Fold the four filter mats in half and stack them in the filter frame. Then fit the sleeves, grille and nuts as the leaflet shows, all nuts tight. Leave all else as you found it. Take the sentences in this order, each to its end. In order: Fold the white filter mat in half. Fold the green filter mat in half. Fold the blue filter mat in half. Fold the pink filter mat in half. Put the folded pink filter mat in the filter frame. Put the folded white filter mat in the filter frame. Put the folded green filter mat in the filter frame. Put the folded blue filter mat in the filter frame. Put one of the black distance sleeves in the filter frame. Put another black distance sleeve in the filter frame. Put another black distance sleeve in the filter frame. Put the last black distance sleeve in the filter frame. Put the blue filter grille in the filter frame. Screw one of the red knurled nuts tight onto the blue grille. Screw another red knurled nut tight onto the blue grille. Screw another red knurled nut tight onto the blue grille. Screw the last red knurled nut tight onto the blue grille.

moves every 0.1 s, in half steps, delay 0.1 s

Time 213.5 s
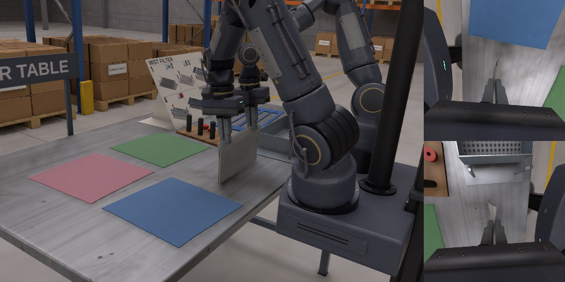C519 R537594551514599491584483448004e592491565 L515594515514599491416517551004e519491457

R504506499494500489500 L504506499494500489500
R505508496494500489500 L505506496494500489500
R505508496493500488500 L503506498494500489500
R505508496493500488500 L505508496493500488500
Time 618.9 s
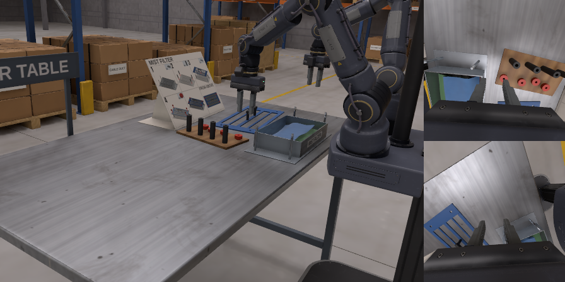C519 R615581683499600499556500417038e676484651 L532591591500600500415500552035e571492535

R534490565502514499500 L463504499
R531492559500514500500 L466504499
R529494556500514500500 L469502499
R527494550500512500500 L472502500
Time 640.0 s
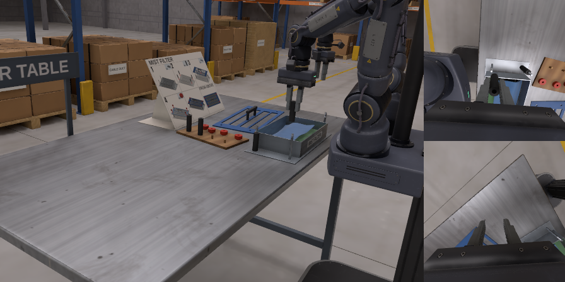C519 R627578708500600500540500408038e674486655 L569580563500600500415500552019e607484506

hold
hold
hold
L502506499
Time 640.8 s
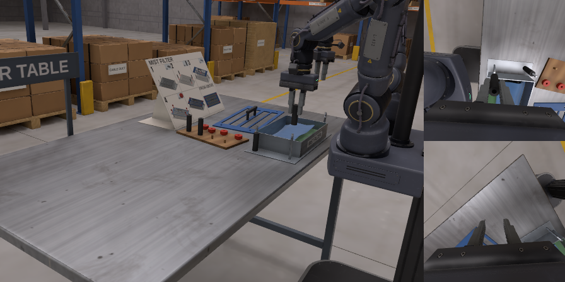C519 R627578708500600500540500408038e674486655 L571583562500600500415500552019e607484505

L502524499
L502522499
L502516499
L499508498
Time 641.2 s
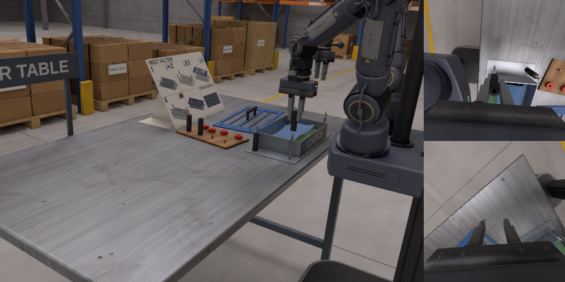C519 R627578708500600500540500408038e674486655 L571588562500600500415500552019e604484507

L500502497
hold
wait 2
L502502499
L502506499
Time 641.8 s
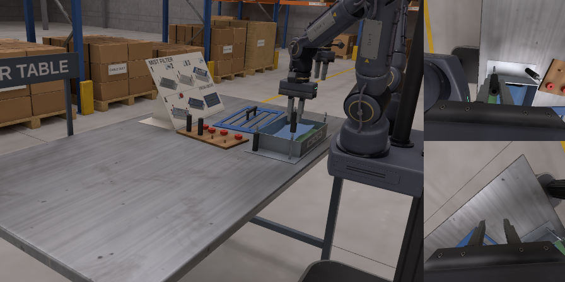C519 R627578708500600500540500408038e674486655 L571589562500600500415500552019e603484508

L502510499
L502510499
L502510499
L500510497
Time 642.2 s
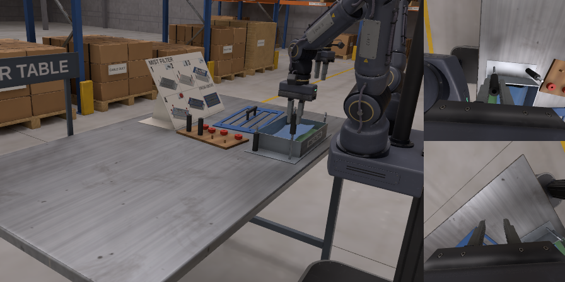C519 R627578708500600500540500408038e674486655 L571590562500600500415500552019e602483509

L500510497
L502510499
L502512499
L502512499
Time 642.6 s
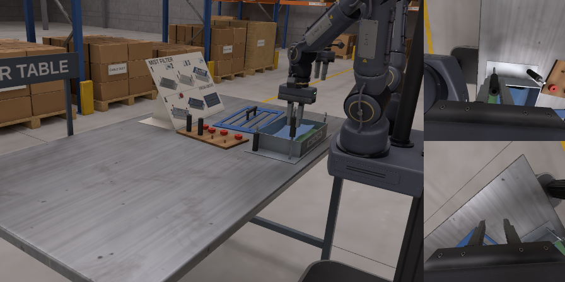C519 R627578708500600500540500408038e674486655 L571593562500600500415500552019e600483510

L502510499
L502510499
L502510499
L502510499
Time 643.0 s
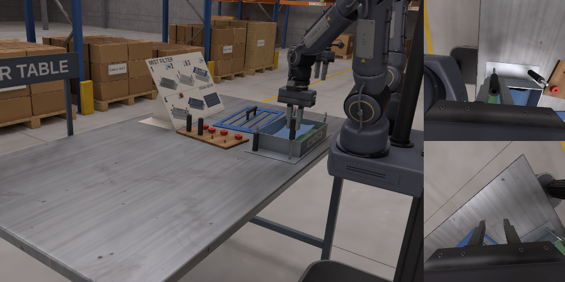C519 R627578708500600500540500408038e674486655 L571595562500600500415500552019e598483512

L502510499
L502510499
L502510499
L500510497
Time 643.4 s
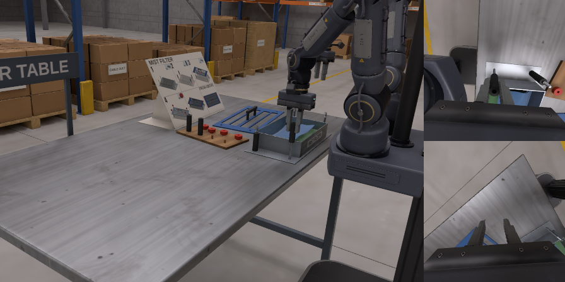C519 R627578708500600500540500408038e674486655 L571598562500600500415500552019e596484513

L500510497
L502510499
L502510499
L502512499
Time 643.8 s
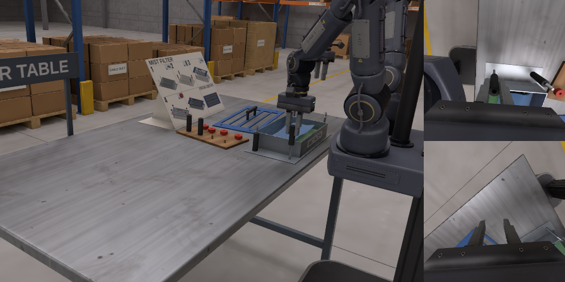C519 R627578708500600500540500408038e674486655 L571600562500600500415500552019e594484514

L502512499
L502510499
L500510497
L500510497
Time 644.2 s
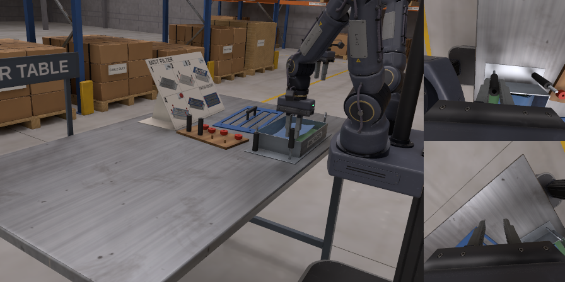C519 R627578708500600500540500408038e674486655 L571603562500600500415500552019e591484516

L502510499
L502510499
L502510499
L502510499
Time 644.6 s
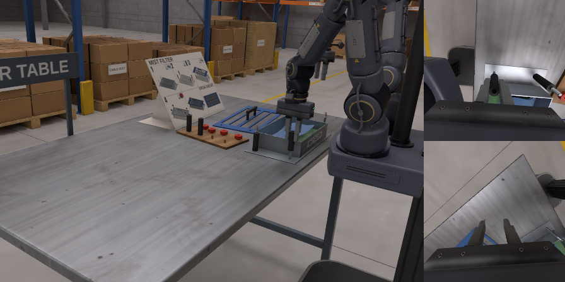C519 R627578708500600500540500408038e674486655 L571605562500600500415500552019e589485518

L502510499
L502510499
L500510497
L500512497
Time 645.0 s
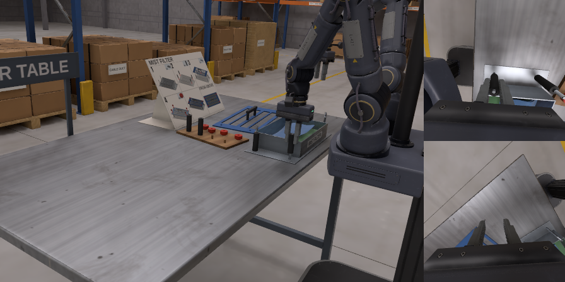C519 R627578708500600500540500408038e674486655 L571607562500600500415500552019e587485519

L502510499
L502510499
L502510499
L502510499
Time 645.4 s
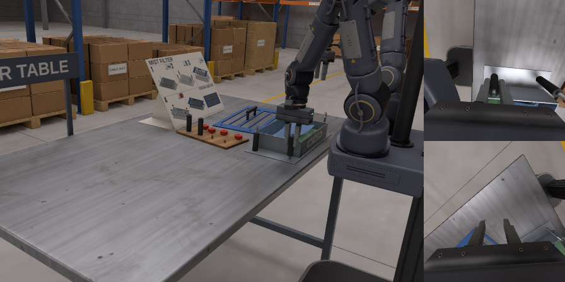C519 R627578708500600500540500408038e674486655 L571610562500600500415500552019e584486521

L502510499
L502512499
L502512499
L502510499
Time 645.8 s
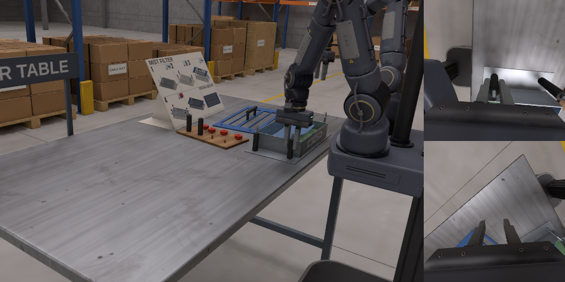C519 R627578708500600500540500408038e674486655 L571612562500600500415500552019e582487523

L502506499
L502500499
hold
hold
hold
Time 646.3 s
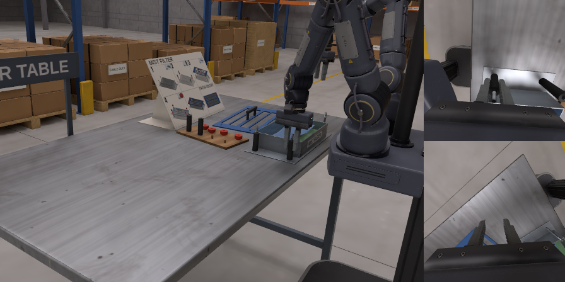C519 R627578708500600500540500408038e674486655 L571613562500600500415500552019e581487524

hold
hold
L500500497502500499515
hold
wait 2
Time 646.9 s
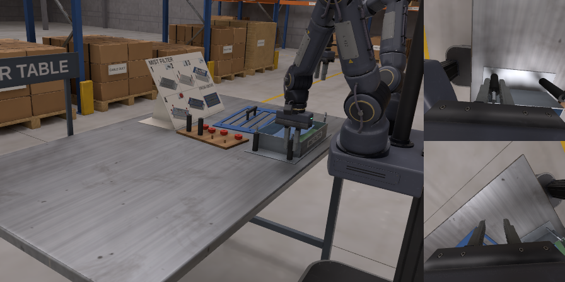C519 R627578708500600500540500408038e674486655 L571613562501600500415500552019e581487524

hold
hold
L502498499
hold
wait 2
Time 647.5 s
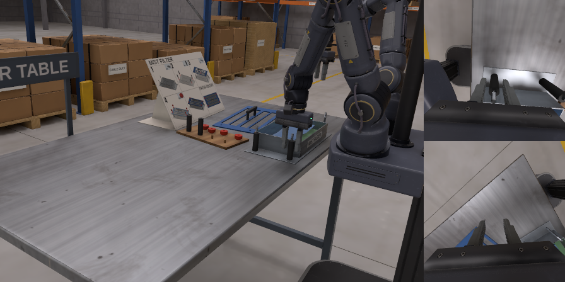C519 R627578708500600500540500408038e674486655 L571613562501600500415500552034e581487524

L502486499
L502472499
L502462499
L503460498498500501500
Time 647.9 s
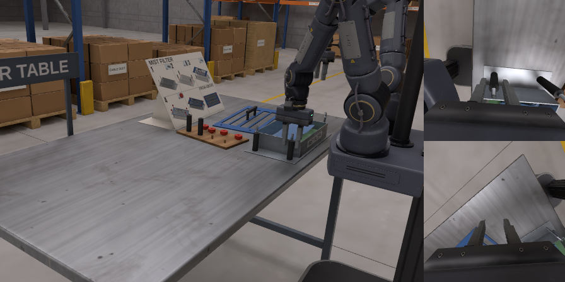C519 R627578708500600500540500408038e674486655 L571609562500600500415500552034e584486521

L502458499
L502458499
L502460499
L502464499
